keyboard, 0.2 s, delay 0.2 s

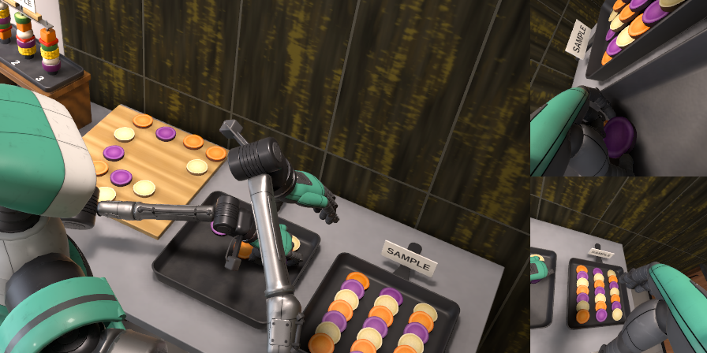R 139 882 830, 0 100 0, 85 0 53, 96, tips 15 -12 123, 21 106 124, 4 106 125, -13 107 122, -28 104 102. L 157 1267 1051, 11 97 23, -99 10 4, 33, tips 15 -14 111, 15 -79 112, 6 -45 63, -10 -43 55, -22 -42 51. Base. Camera 1278, 7 68 73, 99 -10 0

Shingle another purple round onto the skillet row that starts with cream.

L> r3 s1 z5 thumb -1 2 2 index 0 -1 2
